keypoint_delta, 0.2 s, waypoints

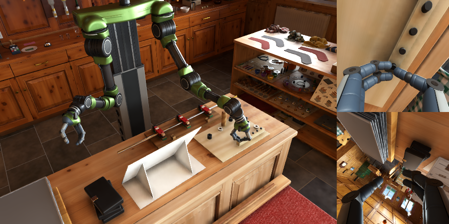R -508 821 947, 16 55 -82, 61 60 52, 41, tips 0 -30 145, 12 29 147, -12 29 147. L 363 1061 1162, 0 100 0, 82 0 -58, 1, tips 0 10 129, 12 -11 131, -12 -7 129. Base. Camera 1967, -3 58 81, 100 6 0

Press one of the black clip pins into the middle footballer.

R500500500501500500500500500t500499500i500500500m500500500 L500494501496500501504500495t500498499i500503499m500499500 B500500500
